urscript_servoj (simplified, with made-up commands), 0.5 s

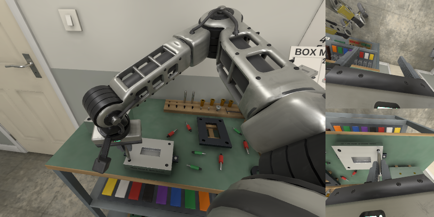R joints 113 33 -115 126 -97 78 -57, 381 -134 100, 25 -16 -95, 54 84 0, 11. L joints 137 65 -116 123 115 -94 9, 335 260 223, 0 0 -100, 72 69 0, 110. Torso joints 392. Base. Head -40 36. Camera 107 -56 441, 62 -51 -59, -64 -77 0
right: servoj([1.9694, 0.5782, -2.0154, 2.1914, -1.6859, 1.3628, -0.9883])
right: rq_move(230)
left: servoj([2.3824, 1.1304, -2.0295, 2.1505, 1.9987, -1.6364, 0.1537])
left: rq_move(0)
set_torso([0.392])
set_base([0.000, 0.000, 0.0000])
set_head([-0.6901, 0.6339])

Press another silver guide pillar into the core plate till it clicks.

right: servoj([1.9590, 0.5759, -2.0227, 2.1911, -1.7004, 1.3571, -0.9801])
right: rq_move(255)
